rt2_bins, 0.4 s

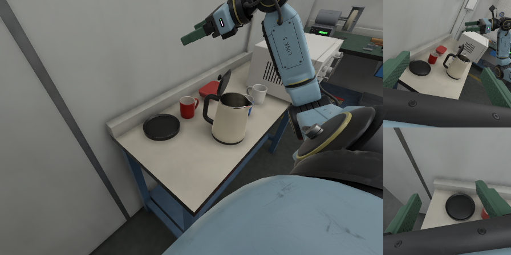R 442 -464 466, 84 26 -47, 34 -94 9, 85. L 375 49 490, 34 -93 -11, -92 -36 17, 110. Camera 77 -61 606, 50 -54 -67, -74 -68 0

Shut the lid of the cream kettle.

0 148 71 69 122 177 118 90 128 128 128 128 128 128 0
